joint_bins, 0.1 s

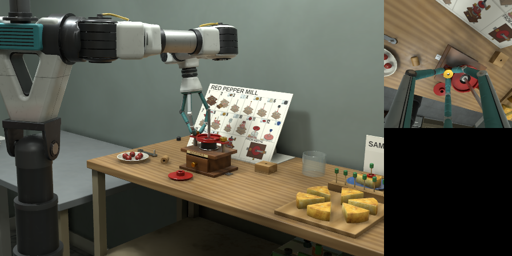R joints 89 48 -99 95 85 -89 166, 595 -320 134, -7 -14 -99, -47 -87 16, 22, tips 0 -17 198, 15 9 199, -15 9 199. Torso joints 507. Base. Camera -1251 -803 566, 94 25 -21, 26 -96 1

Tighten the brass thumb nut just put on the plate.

128 128 128 128 128 128 128 31 128 126 128 130 130 129 125 130 129 128 128 128 128
